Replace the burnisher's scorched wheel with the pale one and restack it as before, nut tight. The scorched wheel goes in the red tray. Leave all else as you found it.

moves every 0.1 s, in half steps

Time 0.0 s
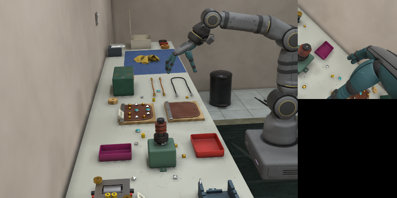C521 R527594565500600500400500502081t513490603i518589604m503590605e629569573

R500502500
Rm500499500
Ri498500500m500484499
Ri496500500m500463488
Ri496500500m501454468
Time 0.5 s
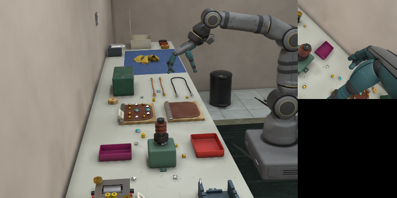C521 R527594565500600500400500502073t513490603i515589604m503561599e629569573

Ri497500500m502466463
hold
hold
Rm500499494
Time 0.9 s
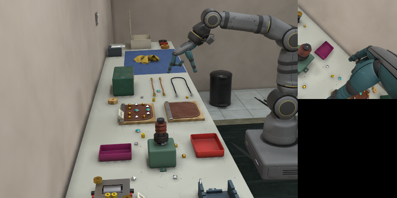C521 R527594565500600500400500502061t513490603i513589604m505537566e629569573

hold
R495508496496498500500
R477530475483496500500
R453562442464494500500
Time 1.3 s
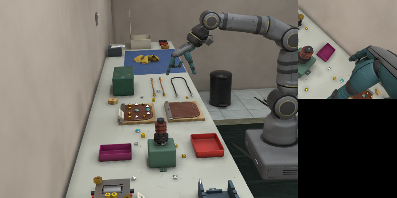C521 R525597562500600494400500500061t513489603i513589604m505537563e628569573

R433594411446496502500
R425610398435504502500
R429608408438512501500
R446588433452516502500e455508488
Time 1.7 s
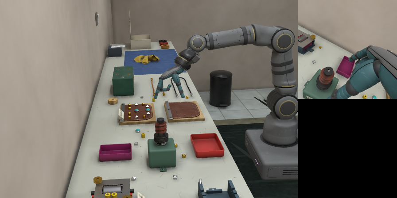C521 R513614545499592460400500503061t513489603i513589604m505537563e619570573

R466556464471514502500
R485528484487508501500
hold
hold
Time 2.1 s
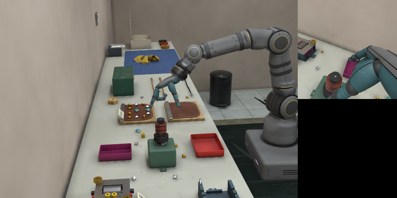C521 R510619542496588452400500508061t513489603i513589604m505537563e615571571

R500502500
hold
R500504500497500501500t500505501i500496501
R498508499491500501500t500510501i500490501
R496514499482498502500t500513501i500487501
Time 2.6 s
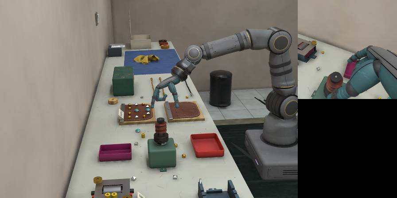C521 R510620541496586450400500508049t513497604i513581605m505537563e615571572

R494520498471498502500t500513500i500487500
R492524497463498503500t500511500i500494500
R490528498456498503500t500511500i500488500m500500499
R491530497454498502500t500502500i500498500
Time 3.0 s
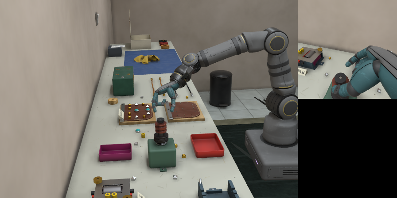C521 R508623540496573432400500506029t513511605i513568605m505537562e613571572

R489534496452498502500t500510499i500489499
R491534495454498502500t500499500i500501500
R491536497456498503500
R491532497461498503500
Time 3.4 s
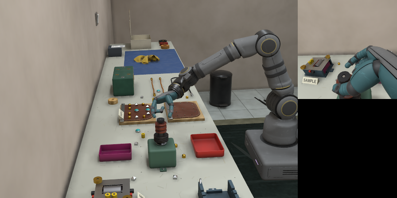C521 R507628539496552414400500505028t513511605i513567605m505537562e606573573

R492528497470498502500
R494520498478500501500
R498512499489500500500
hold
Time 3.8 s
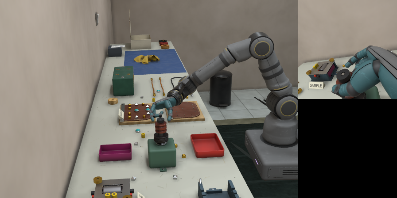C521 R506631538496541409400500504029t513510605i513568605m505537562e601575573

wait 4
R499504502
hold
hold
hold
Rt500502500i500498500
Rt500505500i500495500
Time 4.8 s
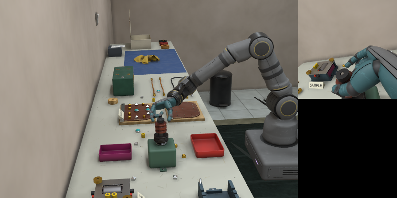C521 R506631538496541409400500504029t513510605i513568605m505537562e601575573

hold
Rt500505500i500495500
Rt500504500i500495500
Rt500504500i500495500
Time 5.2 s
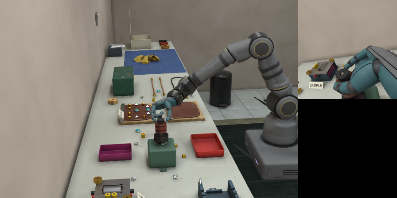C521 R506631538496541409400500504020t513516605i513561605m505536562e601575573

Rt500504500i500495500
Rt500504500i500495500
Rt500505500i499500500
R500502500t500505500
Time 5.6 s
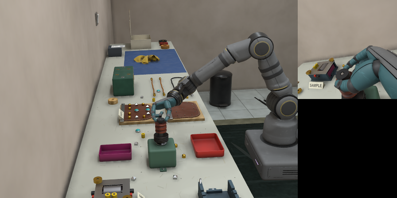C521 R506631538496541409400500504014t513521605i513559606m505536562e601576573

Rt500505499i501492499
Rt502521493i504475492m500500499
Rt504535483i507463481m500500497
Rt505540477i507459474
Rt505540477i507459474m500500497
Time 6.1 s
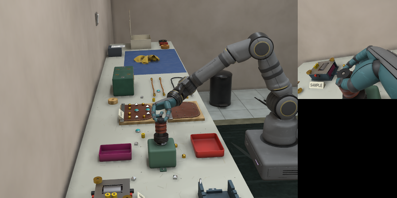C521 R506631537497541409400500504009t513525604i514556605m505537559e601576573

Rt505539478m500500497
Rt505538478
Rm500500497
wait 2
Rm500501498
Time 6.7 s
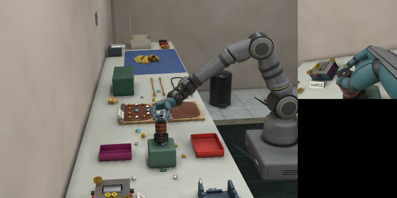C521 R506631537497541409400500504009t513525604i514556605m505537554e601576573

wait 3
R497502508500500500500
R497500508500490500500
R495500507500480500500
R493500506500470500500
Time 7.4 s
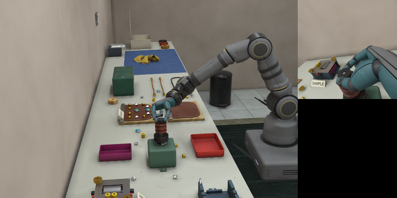C521 R506631537502541409400500498009t513525604i513556605m505538553e599576573

R493502508500464500500
R491502507500460500500
R490500509500458500500
R491500507500456500500
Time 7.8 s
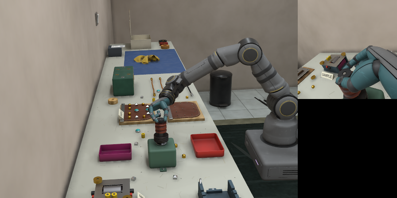C521 R506631537522541412403500476009t515525604i513555605m505538553e590582574

R491500507500456500500
R489500507500456500500
R489500507500456500500i508461476m500500499
R489500507500454500500
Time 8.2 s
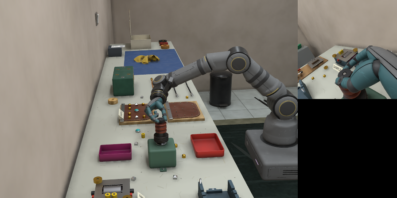C521 R506631537545541421413500451009t515524604i513554605m505538553e580591576

R490500505500456500500
R491502507500468500500
hold
hold
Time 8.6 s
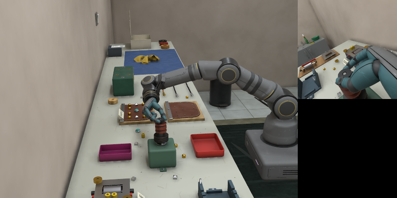C521 R506631537560541432425500434008t514525604i513554605m505538552e573601577

hold
hold
R493500508t502524491i504476490
Rt500502500i500498500
R493500508t500499500i500501500
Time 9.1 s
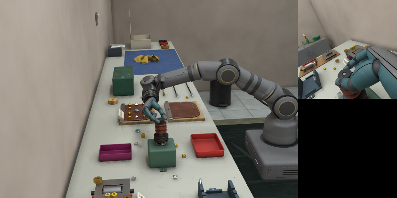C521 R506631537560541432425499434011t514523605i513556606m505537552e572601577

R493500506t500500499i501501500
R496496505504504501500t500500499i500501499
R499492504509508505500t500500499i500501499
R501486503515514512500t500493500i500507500m500499503
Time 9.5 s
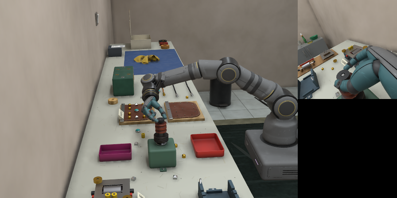C521 R505630538558544431423500436016t514520604i513559605m505537552e573600577

R502480501520518516500t499487500i500515500m500499506
R504478500525522520500t499485500i500516500m500499507
R504480500529524519500t499491500i500508500m500500505e557436472
R504486500531524520500t500497500i500501500m500500504
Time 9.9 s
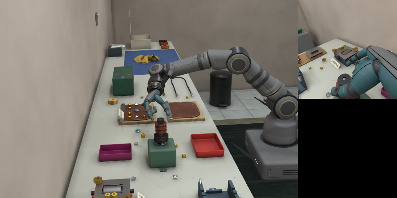C521 R505627538542560433415500447036t513506604i513573605m505536560e581589574

R504490500532524518500
R504494500532524518500t500501500
R505494498532524516500
R503496497533524514500
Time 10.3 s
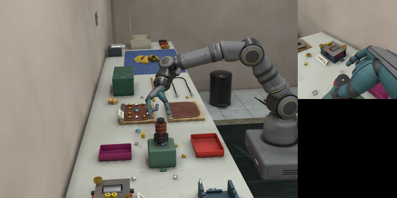C521 R505626537526576441408500460035t513507604i513572605m505536562e592581570

R503498497534526512500m500500501
R503498497534526512500
R503498497534524511500
R503498497534524511500
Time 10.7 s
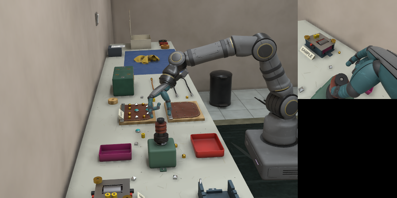C521 R506626537512589455403500475035t513507604i513572605m505536563e601576567

R503498497533524508500
R504498495534524506500
R502498494535524504500
R500500494537524505500
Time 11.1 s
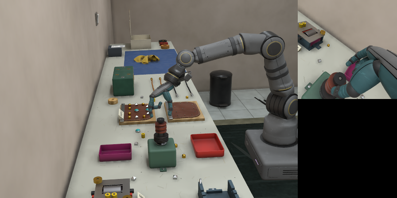C521 R506626537503596473401501489035t513507604i513572605m505536563e607574565

R500500496537524503500
R500500496535524502500
R501500496532524501500
R501500498525518501500
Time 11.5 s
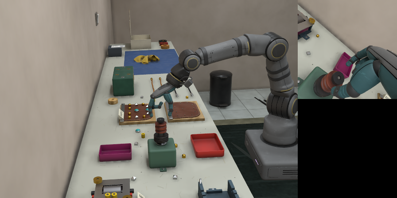C521 R506625537500600494400500504035t513507604i513572605m505536563e608574560

R500500500519514501500
hold
hold
hold
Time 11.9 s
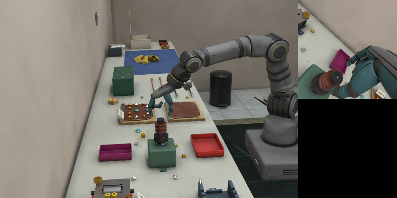C521 R506625537499600500400499508035t513507604i513572605m505536563e608575558

hold
Rt500499500i500501500
Rt500496501i501505501m500501510
Rt500490501i504511501m499512529
Rt500486499i505514499m499537539
Rt500488498i506510498m501549530
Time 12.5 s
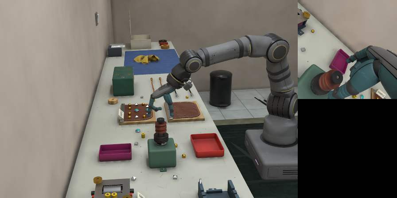C521 R506625537499600500400499508056t513497605i516584606m504548593e608575558

Rm501540512
Rm501522501
hold
hold
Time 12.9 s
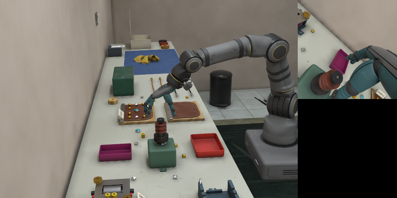C521 R506625537499600500400499508081t513490603i520587605m505589605e608575558

hold
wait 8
R500504500t500502501i500501500m500499501
R500506500t500510501i500495500m500493500
R500510500t500512501i500489500m500488500
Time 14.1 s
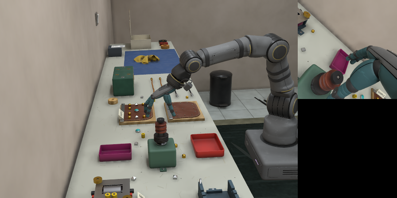C521 R506626537499600500400499508077t513494604i520583606m505585605e608575558

R500514500t500511501i500489500m500488500
R500520500501500498500t500508500i500489500m500488500
R499522502t500504499i500490500m500488500
R501522503t500503498i500496500m500495500
